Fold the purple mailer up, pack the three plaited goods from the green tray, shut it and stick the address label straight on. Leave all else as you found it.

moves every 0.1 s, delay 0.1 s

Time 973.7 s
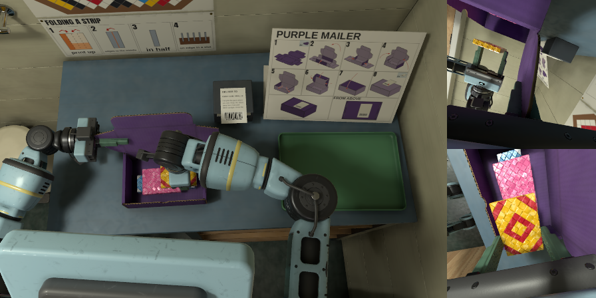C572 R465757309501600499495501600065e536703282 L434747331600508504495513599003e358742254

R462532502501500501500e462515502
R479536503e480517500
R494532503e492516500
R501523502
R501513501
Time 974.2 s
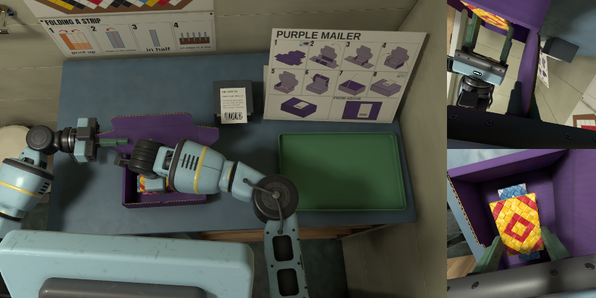C572 R454773310500600500495500600065e525711282 L434747331600508504495513599003e358742254

R501508501
R500505501
hold
hold
R500502500500500500516
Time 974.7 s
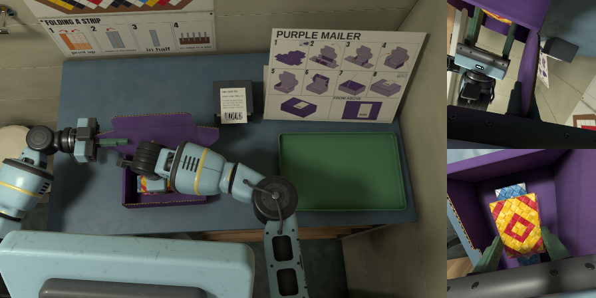C572 R454775310500600500495500600065e525712282 L434747331600508504495513599003e358742254

hold
hold
hold
R501497500
R501484497
R501469494
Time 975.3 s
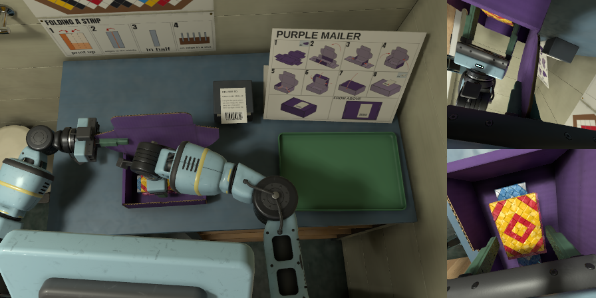C572 R455775310500600500495500600081e525712282 L434747331600508504495513599003e358742254

R507459493500500503500
R517457493499500507500e533480499
R534469498498500513500e556491495
R547483502498500519474
R554492504498500522500
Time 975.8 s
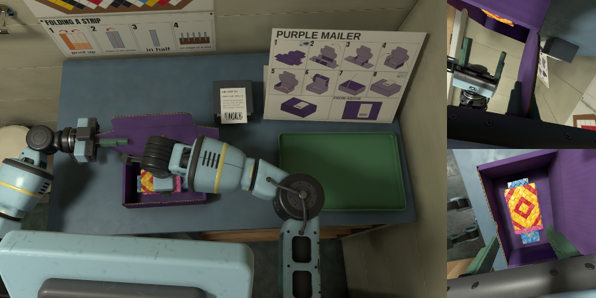C572 R465755307485599499495500600081e549706280 L434747331600508504495513599003e358742254

R554491504498500522500
R553491504498500522500
R553491506498500522500e558515461
R550491512498500523500e547513462
R541491521497500525500
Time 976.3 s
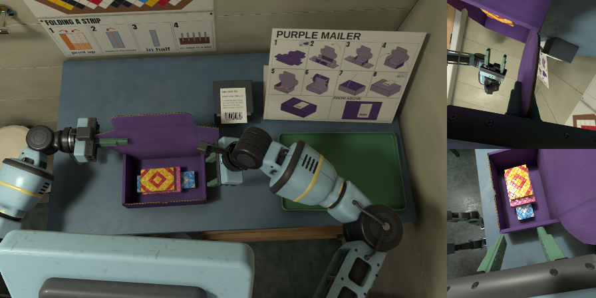C572 R492750310450586497495500600055e580714265 L434747331600508504495513599003e358742254

R523494536495501525500
R505496549494502524500
R496498549495501521500
R496498543496501518500
R497497539496501516500
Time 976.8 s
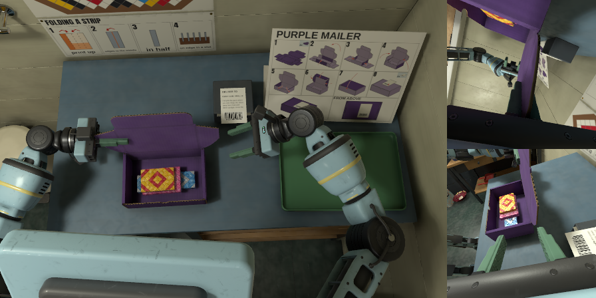C572 R503747330417555493496506600055e579725264 L434747331600508504495513599003e358742254

R495498533496501513500
R491499524497501510500
R490499519498501508500
R491499518498501507500
R491498519498500507500
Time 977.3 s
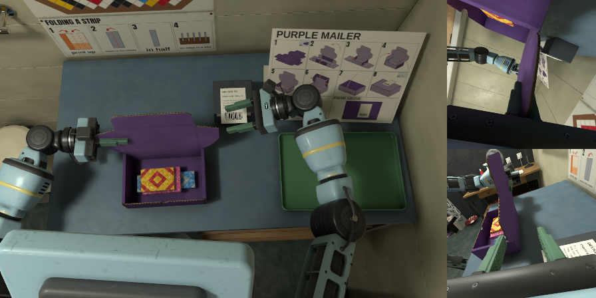C572 R500745346405531492496511599055e557727275 L434747331600508504495513599003e358742254

R486499513499500505500
R479500505
R484501501
R492500500
hold
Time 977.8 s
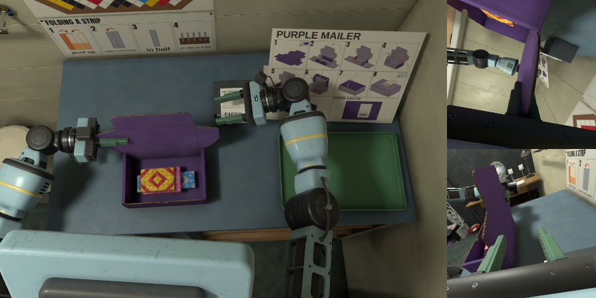C572 R493745351404526492495512599055e548725278 L434747331600508504495513599003e358742254

hold
R500498492e520505493
R499495483
R499496479
R498497481
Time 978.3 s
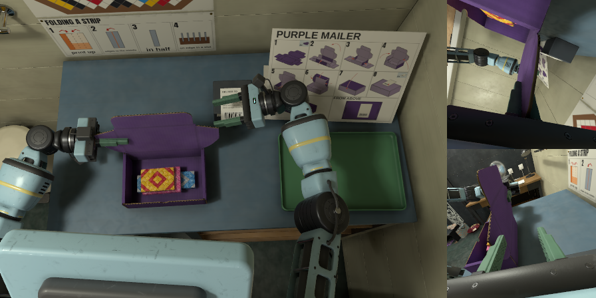C572 R493744347404526492495512599055e555728275 L434747331600508504495513599003e358742254

R497498483
R493498483
R489498484
R485498485
R480498487500500501500e505502497 L500502502499498501490
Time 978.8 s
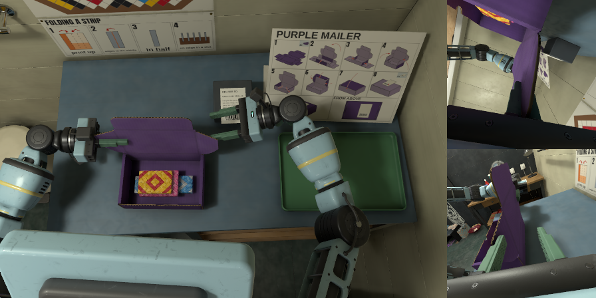C572 R489742337404526492495512599055e567733269 L434747330600508502497513599004e359742255

R476499491 L501502502
R474500495
R472501497
R475501500
R478502502
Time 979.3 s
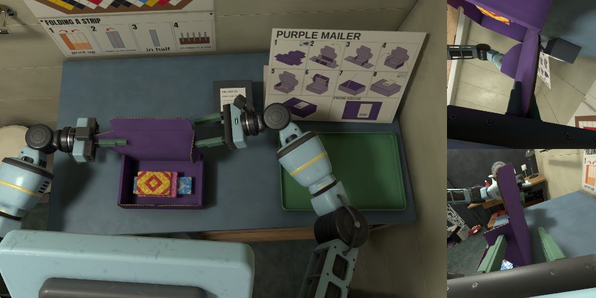C572 R478742334404526492495512599055e564734270 L433747331600508502497514599002e359742255

R485502504
R492502503
R498501502
hold
R500501501500500500460
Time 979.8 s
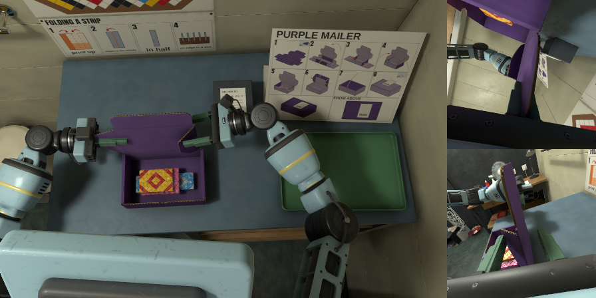C572 R473742335404526492495512599055e561734271 L433747331600509504495514599002e358742254

R500501501500500500460
R500500501500500500460
R501500501500500500462
hold
hold
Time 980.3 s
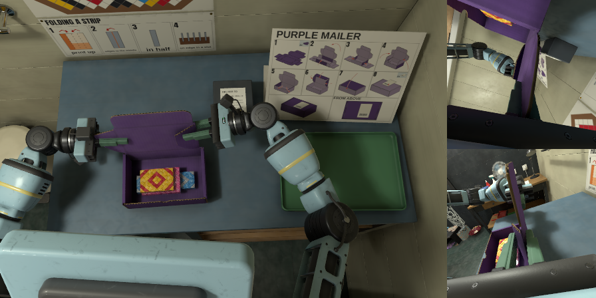C572 R473743335404525491494512599007e560734271 L434747331600508504494514599002e358742254

R500500501
hold
L500501500500500500531
L500500500
hold
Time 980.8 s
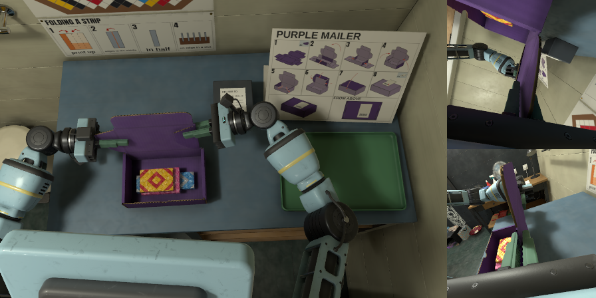C572 R473743335404525491494512599006e560734271 L434748331600508504495514599022e358742254

hold
hold
hold
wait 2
L492497499
L482494498501501500500
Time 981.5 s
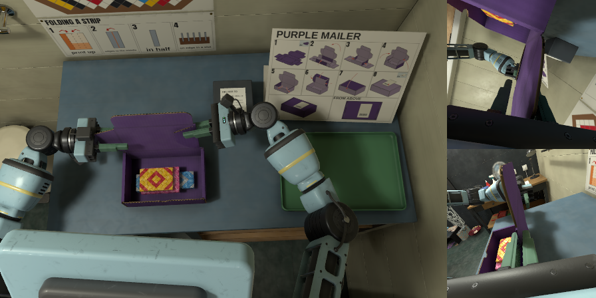C572 R473743335404525491494512599006e560734271 L433747331600508504495514599033e358742254

L473492498502501500500
L471491497502501500500
L472491497e492497495
L477493497501501500500e494499496
L487496494e493500494
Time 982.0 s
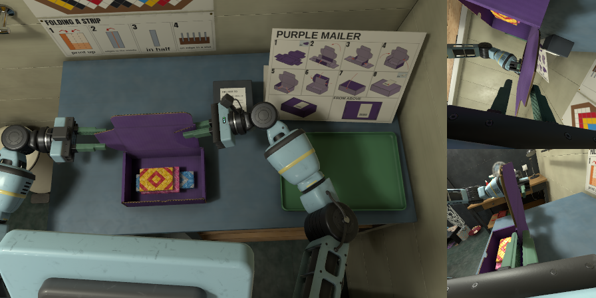C572 R473743335404525492494512599006e560734271 L419742329600509503496511599033e353740251

L497497490
L502498488
L503499487
L507499486
L510499485
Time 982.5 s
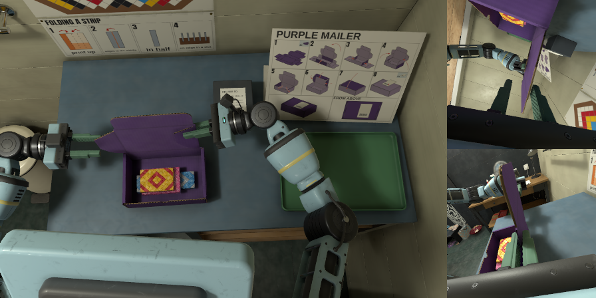C572 R473743334404525490493512599006e560734272 L418741324600509503496511599034e349741247

L515499487
L518499490
L521500495
L522500500
L517501506
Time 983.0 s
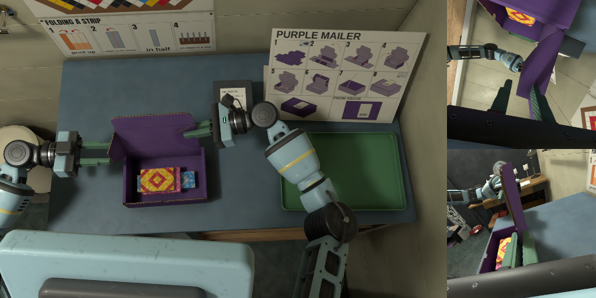C572 R473743335404525491494512599006e560734271 L427741319600508503496511599033e348743244

L512502511500500501467
L507503513
R498500498501500500500 L504504511501501500500
R498500493507500500500 L503505502507501500500
R498500487514500500500e516504490 L503506492514500501500
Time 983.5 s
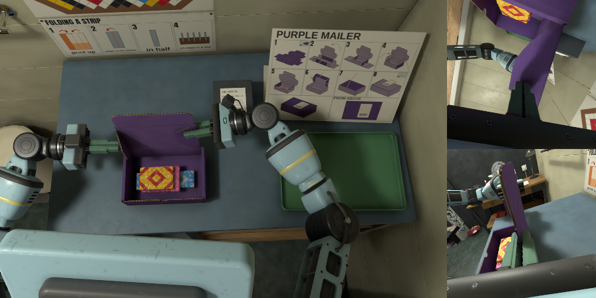C572 R473743334404526493495508600006e562735270 L430742324600508503497506600000e352744248

R499500483518500501500e519506488 L502507486518500501500
R499501483519499501500e517508487 L502508485519500501500
R499502484518499501500e515509487 L502508485518500501500
R499503484518499501500e513509487 L502509486518500501500
R499504485519499501500e512510486 L502510486518500501500
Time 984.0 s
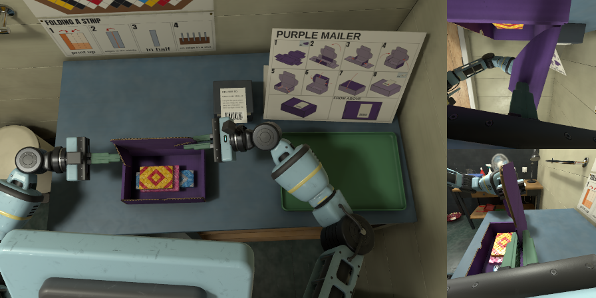C572 R473744325403526502495474596006e572739263 L430745316599508506496472596000e348749240

R500505485519499502500e511511486 L502511487518500501500
R500507486518499502500 L502512487518501501500
R500507486518500502500 L502513488519500501500
R500508487518500502500 L502513489519500501500
R500509488518500502500 L501514489518501501500e499509488
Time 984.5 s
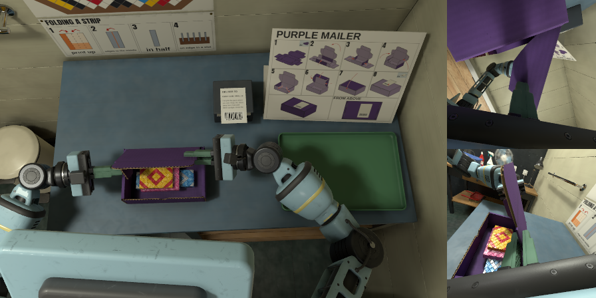C572 R473747318403523510496445584006e577743257 L431751309599507509496444583000e347753234

R499509489518500501500 L501515490518501501500e500509489
R499510490518500501500 L502515491518500501500e502511488
R500511491518500502500 L502515493518500500500e505512489
R500511492517500502500 L502516494517501500500
R500507495510500501500 L502510496511501501500
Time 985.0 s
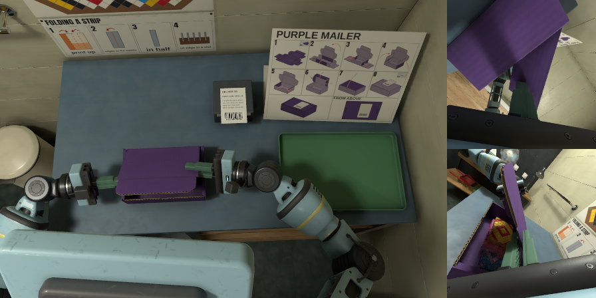C572 R474753312403517516496420560006e579751249 L431758305599505511497420560000e348759227

hold
R499500501501501501500 L501501500
R499500501 L501501500500500500500
L501501500
L499500500
L487495499
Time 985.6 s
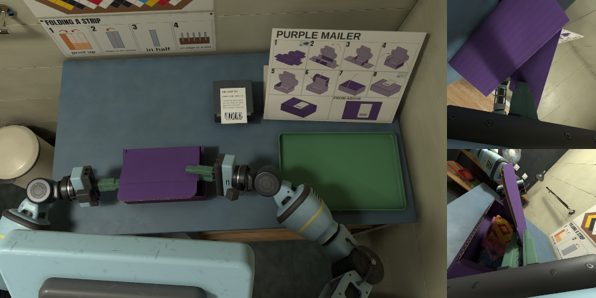C572 R474754311403516517496417555006e579753247 L430760304599505511498416554000e349761225

L477489498502500502500
L484483499511502513500
R499500500500500501500 L497478501519504525500
L505472502523505530500
L508469503524505531500
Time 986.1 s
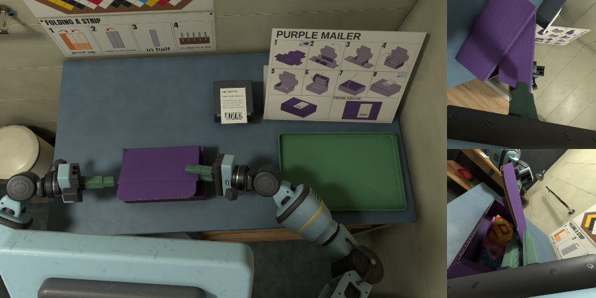C572 R473754312403516517496417555006e579753247 L425749304594533511528409532000e341748230

L509469503523505531500
L513472501522504530500
L529481495517501530500
L544490489512497530500
L552496486509494529500
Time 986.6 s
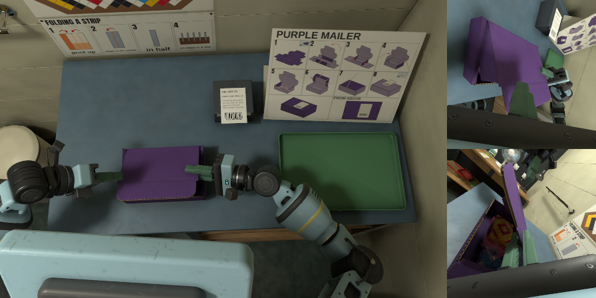C572 R473754312403516517496417555006e579753247 L439737302562574526576435502000e346731249

L554499486508493527500
L557502489506495517500
L557505493502498507500e556490531
L545506495500499502500
L530504498
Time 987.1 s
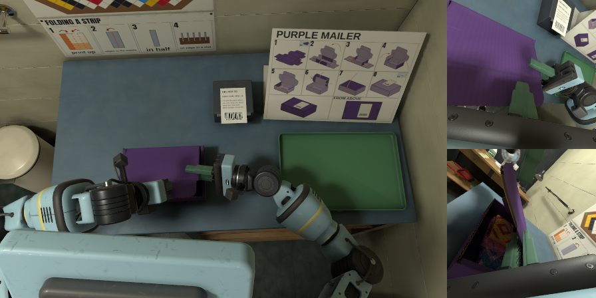C572 R473754312403516517496417556006e579754247 L466739297538585536591458504000e372723269

L515502499
hold
hold
hold
L499504496500501500500
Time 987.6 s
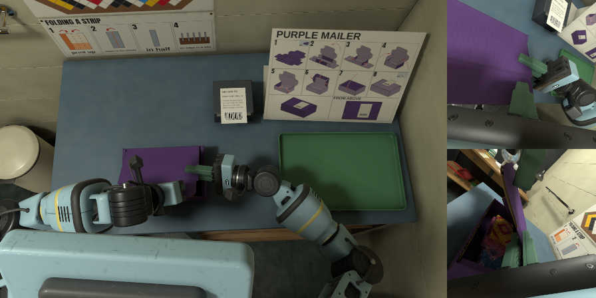C572 R473754312403516517496417556006e579753247 L472739296538585536591458504000e379723272

L498508491
L498513490
R501499501 L499516490
L499520491
L499522494
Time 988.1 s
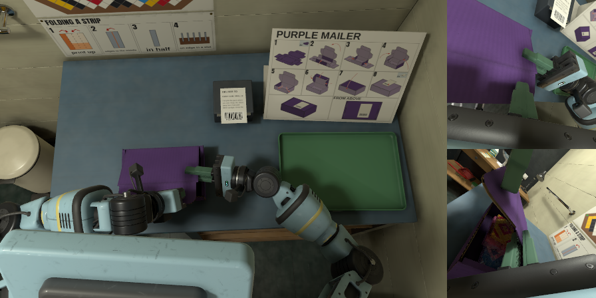C572 R473755311403516517495416554006e579754246 L471745293539584537590457503000e378727270

L499522497
L499522500
L500521504
L499521507
L499519509
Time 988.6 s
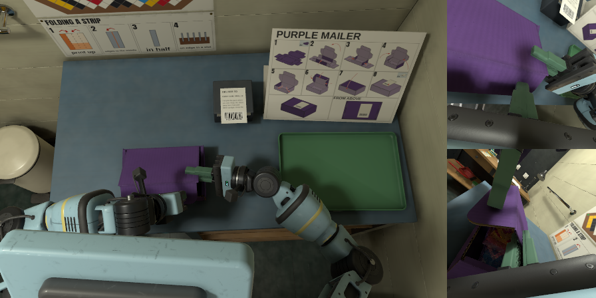C572 R473756311403517517495416554006e579754246 L471753294539584537590457502000e377731269

L499517510
L499512511e498501499
L499508510
L499503508500500500500
hold
